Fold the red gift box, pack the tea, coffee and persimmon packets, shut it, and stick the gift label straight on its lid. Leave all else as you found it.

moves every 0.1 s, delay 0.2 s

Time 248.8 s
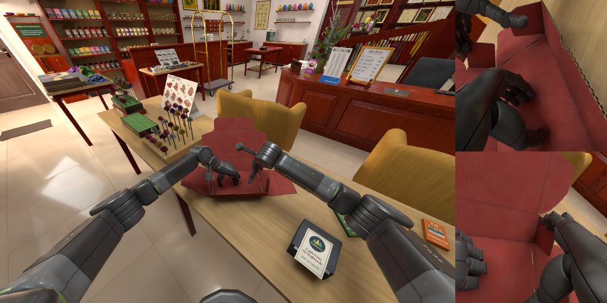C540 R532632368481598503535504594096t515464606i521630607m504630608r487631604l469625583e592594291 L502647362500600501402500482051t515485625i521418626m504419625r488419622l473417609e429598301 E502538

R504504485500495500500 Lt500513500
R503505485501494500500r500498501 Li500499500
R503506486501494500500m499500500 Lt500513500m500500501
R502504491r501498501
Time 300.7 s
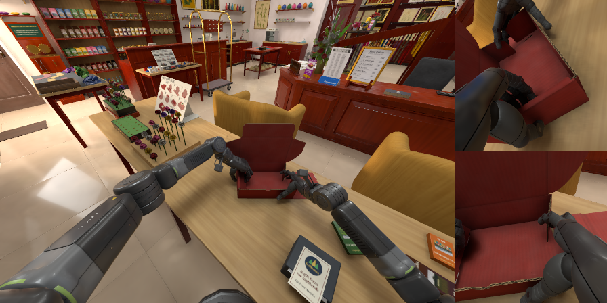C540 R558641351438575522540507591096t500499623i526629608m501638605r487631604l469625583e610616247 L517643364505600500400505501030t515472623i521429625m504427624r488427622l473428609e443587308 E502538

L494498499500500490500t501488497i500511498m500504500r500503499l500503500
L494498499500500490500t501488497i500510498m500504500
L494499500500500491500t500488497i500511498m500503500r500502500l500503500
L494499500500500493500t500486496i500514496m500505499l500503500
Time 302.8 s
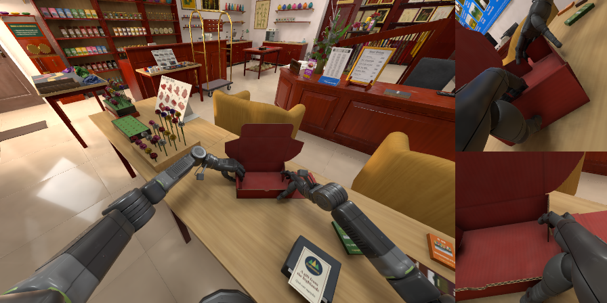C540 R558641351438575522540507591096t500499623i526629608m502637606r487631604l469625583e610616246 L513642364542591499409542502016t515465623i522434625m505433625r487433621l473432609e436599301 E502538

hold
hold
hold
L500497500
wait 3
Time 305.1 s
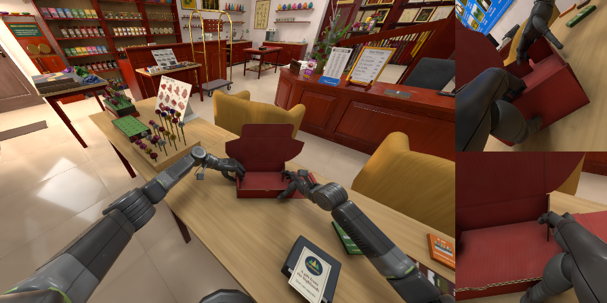C540 R559641351438575522540507591096t500499623i526629608m501637606r487631604l469625583e610616246 L514642364541591499409542502016t515467623i521436625m504435624r487434621l473433609e436598302 E502538

L506498499500500512500t500499499i500498500m500497500r500496500l500496500
L505500499500500512500t500498499i500497500m500496500
L505502499501500513500r500499500l500499500
L505504499501500514500t500495498i499499499m500499500r500501500
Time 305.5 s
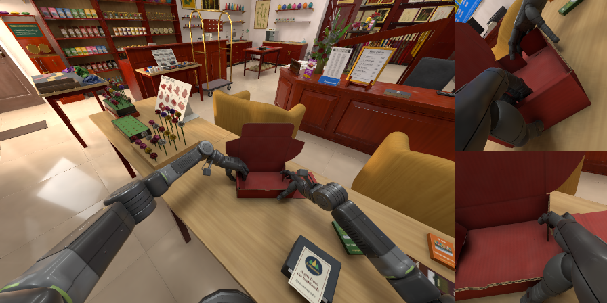C540 R559640351438575522540507591096t500499623i526629608m501637606r487631604l469625583e610616247 L516641364526597499403526502027t514473624i521432626m504431624r487431621l473429609e437593305 E502538

L506506499500500517500t500494498
L506507499500500518500t500493498
L505506499500500517500t501501501i501499500m500498501
L503504499501500512500t501497500i501502500m500499501r500502501l500503500
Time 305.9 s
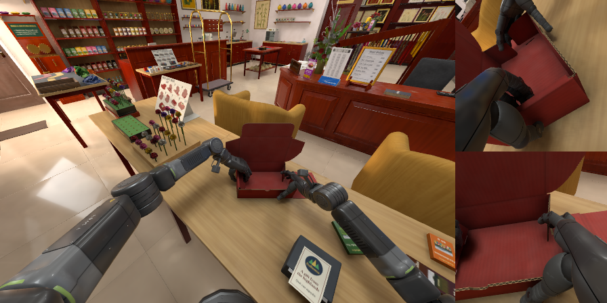C540 R559640351438575521540507591096t500499623i526629608m501637606r487631604l469625583e611616247 L517643364506600499400506502030t514475623i520430625m504429624r487431621l473428609e443588307 E502538

Lt501490498i501505499m500501500
L499501499500500502500t502482496i500507499m500504499
Lt502484496i500505499m500503499
Lt501488498r500502500l500501500
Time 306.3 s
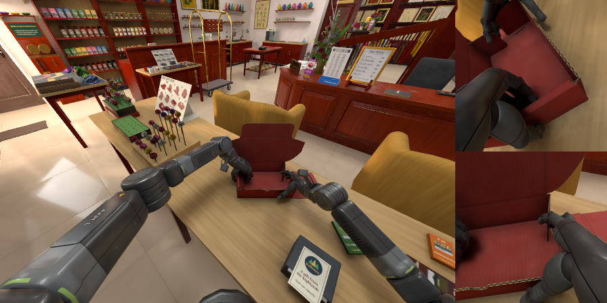C540 R558640351438575522540507591096t500499623i526629608m501637606r487631604l469625583e610616247 L517644364492600500400492502031t515476624i521431625m504429625r487432622l473431609e449584309 E502538

Lt500495499i500503500l500502500
L499499499500500498500t501490498i500505499m500502500
L496498499500500493500t502479493i500511497m500505499
L493497499500500489500t503471488i499514495m500506498
L492496499500500487500i499514496
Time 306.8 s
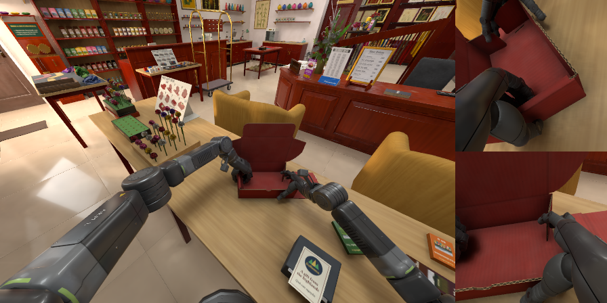C540 R559640351438575522540507591096t500499623i526629608m501637605r487631604l469625583e610616247 L517645364491600500400492502024t515471623i521433625m504432624r487434622l473433609e449584309 E502538

L492495499500500487500t503474489i499516495m500508498r501507498l500502500
L493495499500500487500t503478491i500517495r501508497
L494496499500500487500i500518494m501509497l500503500
L495496500500500487500t502481492i500517494m501508497l500503500
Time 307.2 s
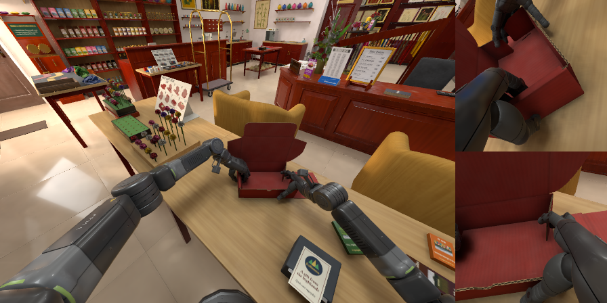C540 R559640351438575522540507591096t500499623i526630608m501637606r487631604l469625583e610616246 L515644364507600500400507502013t515462621i520435625m504434624r487434622l473433609e441589307 E502538

L496497500500500487500t502482493i499515495m500505499r500502500l500503500
L496496500500500488500l500502500e492507495
L496496499500499489500r500502500
Ri496499501m503497502 L497495500500499490500t502480491r500503499l501502500
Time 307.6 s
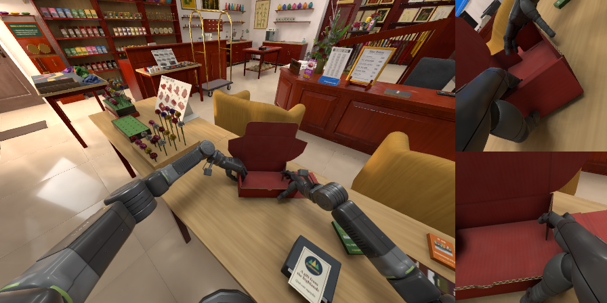C540 R558640351438575521540507591096t500499623i526630607m501637606r487631604l469625583e610616246 L514643364524597499403524502004t516459620i521440624m504439623r488439620l472436609e437593304 E502538

L498496499500499492500t502478490i500513495
hold
hold
L499497500500500497500
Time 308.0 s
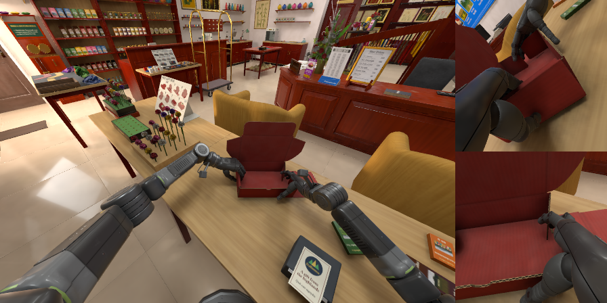C540 R558641351438575521540507591096t500499623i526630608m502637606r487631604l469625583e610616246 L514642364535594499406535502005t516462622i520442624m504441623r488440620l473435609e435596303 E502538

hold
hold
L500497499
Ri498500500m501498502 L500497499502499498500t500481492i500508497m500501500r500501500
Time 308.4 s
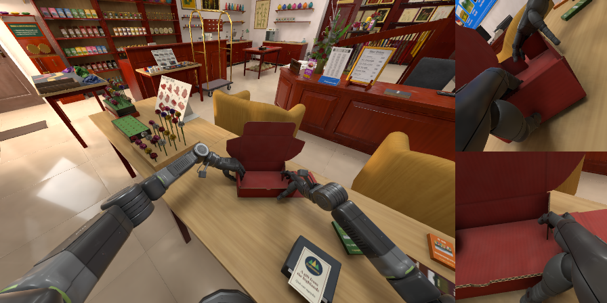C540 R558641351438575521540507591096t500499623i526629608m502637606r487631604l469625583e610616246 L513642364535594499406535502005t516462622i521442624m504441623r488440620l473436609e435596303 E502538

Ri499500500m500499500 L501498498508499501500t499486494i500506498m500499500r500500501
Rt500499499i500501499m500500499 L500500497514500504500t498489496i500504499m500498500
Rt500498499i500502498 L500501495517500506500t498492497i499503499
Rt500497499i500502498 L500502495518500507500t497494498r500502499
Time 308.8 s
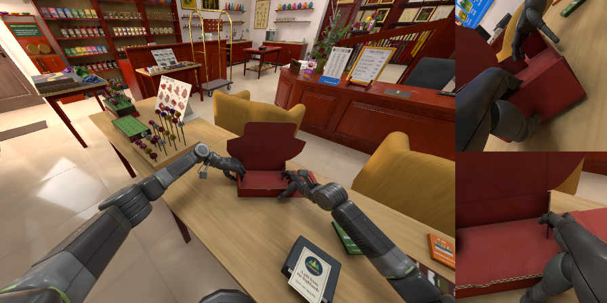C540 R558641351438575521540507591096t500499623i526630608m501637605r487631604l469625583e610616246 L514642364532595505405532504006t516462622i521441624m504440624r488440621l473436609e434596303 E502538

Rt500497499 L500503495517501507500t497493498i500506498m500502500
Ri499501499m501499501 L500503496517501507500t498494499i500506499
Rm501499502 L500503496517500508500t499495499i500505499m500501501r500501500
Ri498501499 L501502496518500508500
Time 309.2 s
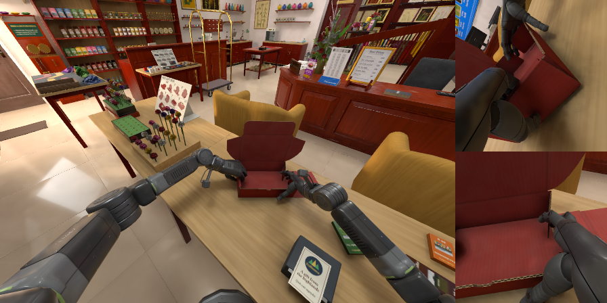C540 R558641351437575521540507591096t500496622i527632606m501638604r487631604l469625583e610616246 L514643364523594527403521511007t514461622i521441624m504440624r487440621l473437609e427596301 E502538

Rm501498502 L500502497518501509500t500493498m500501500
R500499499499499498500 L500503497517501508500e493495500
R502497498496496493500 L500503497517501508500
R504494498494493487500i497501500m502497503 L501502496515500507500
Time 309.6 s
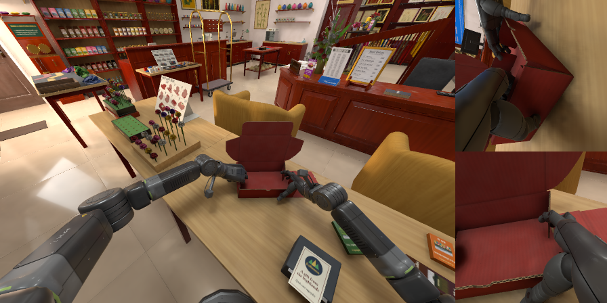C540 R558641351438575521540507591096t500495621i527632606m501639604r487631604l469625583e610616247 L514644364513586549401506515007t514462623i520441625m504440624r487441621l473438609e423596300 E502538

R506492498493492483500i498501500 L500502497509500505500
R506492498493491482500 Lt501493498l499500500
R506491497493491483500i499500499 L499500499
R506490496493491483500i501500500m500500499
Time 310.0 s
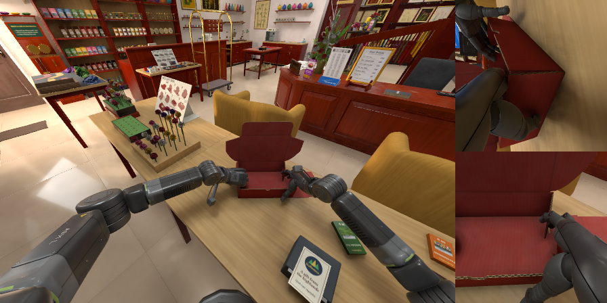C540 R561640350451587510533508594096t500495621i525633606m502636607r487631604l469625583e612612252 L514644364506578563401496515006t514462623i520441625m504441624r487441621l473438609e421596300 E502538

R506487495493492483500m499501498
R506484494493492484500i501500500
R506479492496490486500
R505475490499488487500t501497499i500499500
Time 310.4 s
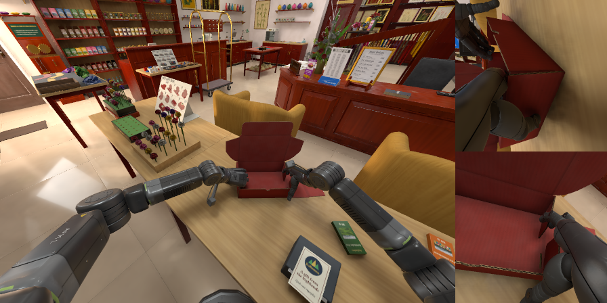C540 R564637348472596496524511596096t500495621i526633606m502636606r487631604l469625583e613606260 L514644364506578563401496515007t514462623i520441625m504441624r487441621l472438609e421596300 E502538

R504472491503485490500t506484494i498499501m501498501
R503474493506483494500t510477490i497498501m502496502
R502477495508482497500t511477489i497498501m502495502
R501480497508484498500t508484492i498499501
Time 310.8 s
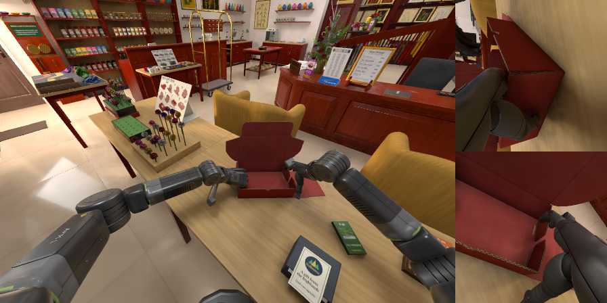C540 R567628345488599493509509599096t504486618i525632606m502636606r487631604l469625583e616601263 L514644364506578563401496515006t514462623i520441625m504441624r487441621l472438609e421596300 E502538

R500488499505490499500t505490494m501498501
Ri499500500
Rm500499501
Rm500499500
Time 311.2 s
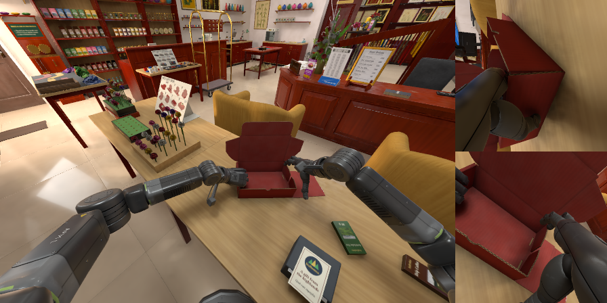C540 R568621344492600499491500600096t514466608i522630607m504631608r487631604l469625583e620597261 L514644364506578563401496515007t514462623i520441625m504441624r487441621l472438609e421596300 E502538

Rt501499499
hold
R497497501501498500500t501503504i500496504m500496504r500496504l501497504
R492494507502491500500t500509508i500490508m500490508r500491508l502493509
R487492514504484500500t500511509i500487510m500488510r500489509l502491510
R484490518505481499500t500510507i500487509m500488509r500488509l502490510
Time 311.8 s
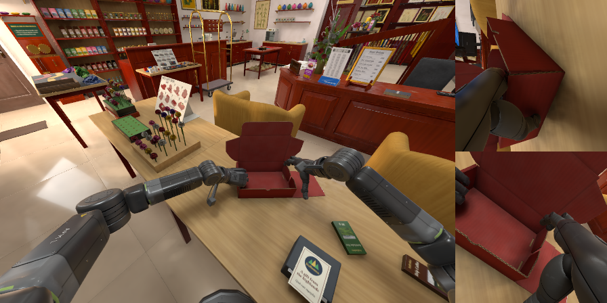C540 R567621345491600500489499599096t515466609i521628609m504628610r487629606l470624585e620597261 L514644364506578563401496515007t514462623i520441625m504441624r487441621l472438609e421596300 E502538

R483490518505481499500t500507504i500488508m500488508r500488508l501489509
R483489518505481499500t500505502i500488507m500488507r500489507l500489509
R484490518505481500500t500504502i500489506m500488505r500488505l500490507
R484490518505481500500t500504503i500488504m500488503r500489503l500491506
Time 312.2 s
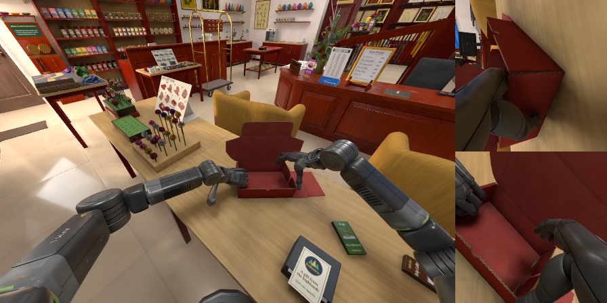C540 R562618352492600503464494593096t515478617i521612621m504613622r487614618l472610598e617596266 L514644364506578563401496515007t514462623i520441625m504441624r487441621l472438609e421596300 E502538

R483491517506481500500t500506504i500489502m500489501r500490501l500491505
R480493517506481501500t500507504i500490501m500489500r500489500 Lt502493498m500501500l500501500
R476496516506482502500t500509504i500489500m500489500r500488500l500491504
R471501513506484504500t500513503i500489500m500489500r500487500l501490503
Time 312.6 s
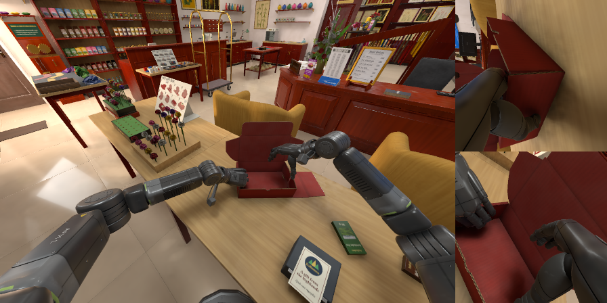C540 R555615360491599508441488580096t515484621i521597626m504598626r487600621l472599605e612595273 L514644364506578563401496515006t514462623i520441625m504441624r487441621l472438609e421596300 E502538

R469505509507487505500t500512502i500490500m500488500r500487500l501489502
R468508506506490506500t500510500i500490499m500488499r500488500l500489501
R470509505506492506500t500510500i500490500m500488500r500488500l500488500
R470510504505493506500t500510500i500488500m500489500r500489500l500489500
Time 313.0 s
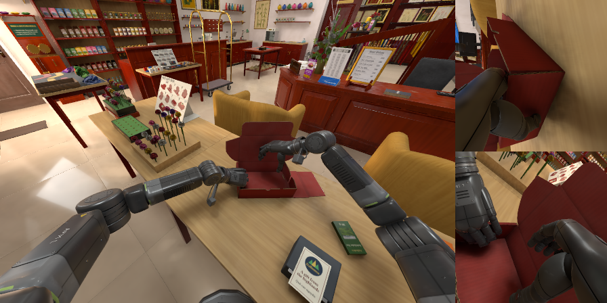C540 R544616365483598513427479565071t515498625i521584626m504583626r487583621l473586609e606597279 L514644363506578563401496515006t514462623i520441625m504441624r487441621l472438609e421596300 E502538

R470510503505493507500t500511500i500495500m500495500r500495500l500496500
R469509503505493507500t500511500i500495500m500496500r500497500l500497500
R470510504505493507500t500511500
R470510504505493506500t500511500
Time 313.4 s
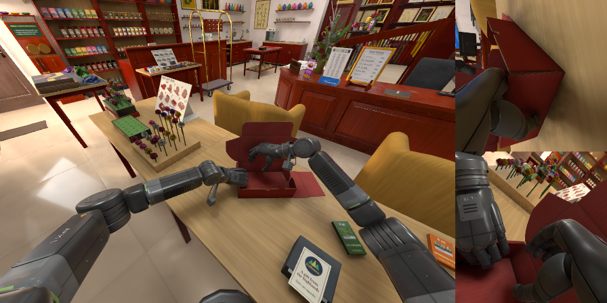C540 R532620367473595518423468555047t515510625i521573625m504572625r487572621l473575609e599602281 L514644363506578563401496515006t514462623i520441625m504441624r487441621l472438609e421596300 E502538

R474509503505494506500t500504499i500497499m500498499r500499500
R483505501t500502500i500499500m499500500
Rt500501500
Rt500506499i500498500m500499500
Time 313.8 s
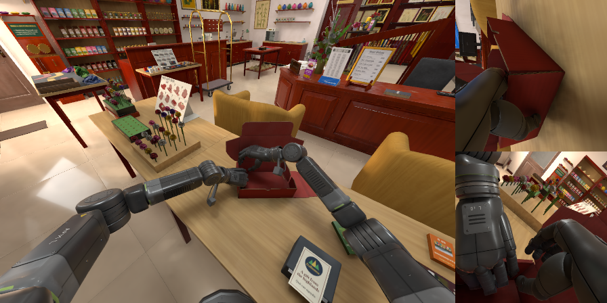C540 R521624369464591521422458546034t515521624i521569625m504570625r487571621l473573609e592606282 L514644363506578563401496515006t514462623i520440625m504441624r487441621l472438609e421596300 E502538

R500498499500499500500t500503500i500501500m500501500
Ri500501500
Rm500501500
hold
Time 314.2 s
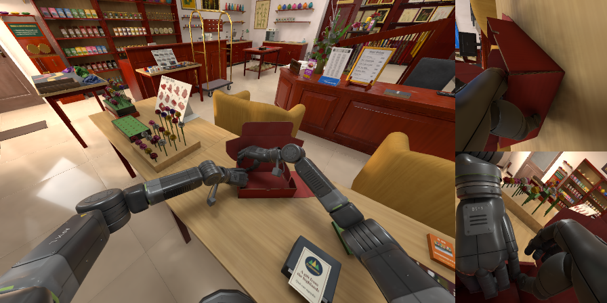C540 R520624369463591521421458545031t515524624i521569625m504570625r487571621l473573609e591607282 L514644363506578563401496515006t514462623i520440625m504441624r487441621l472439609e421596300 E502538

R499503500
R497509502
R495513502
R495513502 Li500505499m500501500l501501500
R497511500
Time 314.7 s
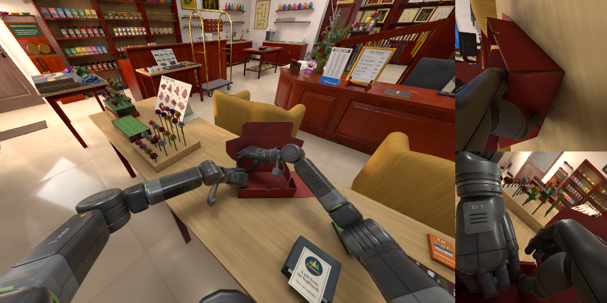C540 R520626370463591521421458545032t515523624i521570625m504571625r487571621l473573609e590607282 L514644363506578563401496515006t514462623i520440625m504441624r487441621l472439609e421596300 E502538

R498509499
R499506499
R500505499 Lt502492497i500506498m500502499l499500500
R500504499
